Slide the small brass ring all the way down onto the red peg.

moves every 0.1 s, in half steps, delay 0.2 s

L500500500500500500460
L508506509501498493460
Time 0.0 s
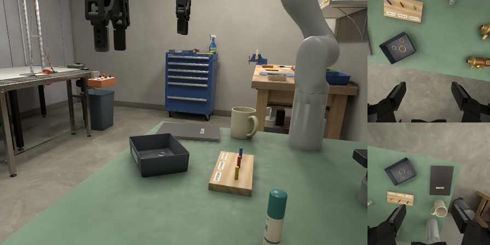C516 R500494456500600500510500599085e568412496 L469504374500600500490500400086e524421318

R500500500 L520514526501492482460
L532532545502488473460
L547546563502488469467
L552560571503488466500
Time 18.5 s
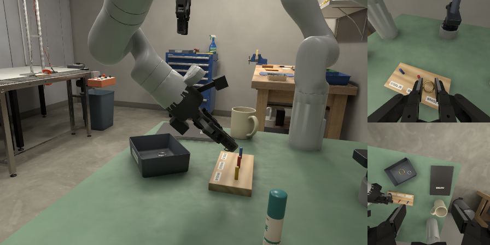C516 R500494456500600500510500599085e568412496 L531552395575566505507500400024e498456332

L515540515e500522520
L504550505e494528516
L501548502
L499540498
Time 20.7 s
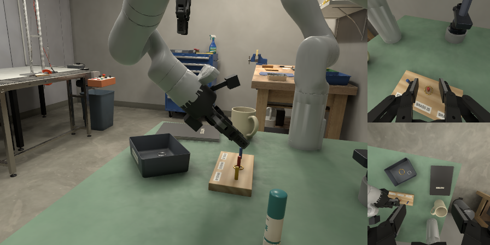C516 R500494456500600500510500599085e568412496 L535548399575566506507500400062e501452333

L502486499
hold
L500500500
hold
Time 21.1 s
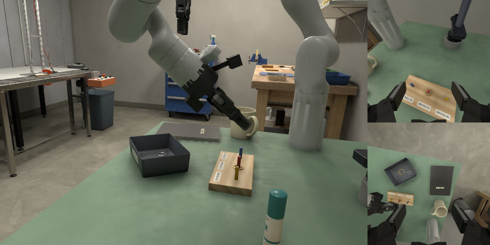C516 R500494456500600500510500599085e568412496 L535541399575566506507500400085e502449332

hold
hold
hold
hold
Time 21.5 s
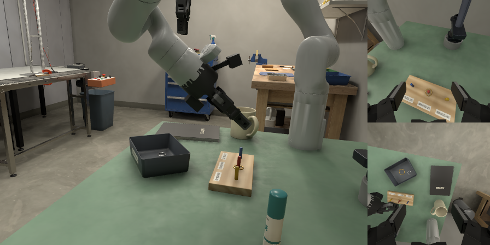C516 R500494456500600500510500599085e568412496 L535541399575566506507500400085e502449332

hold
hold
hold
hold
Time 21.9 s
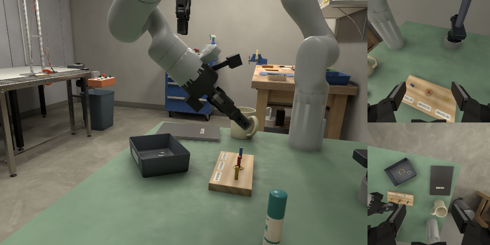C516 R500494456500600500510500599085e568412496 L535541399575566506507500400085e502449332

done
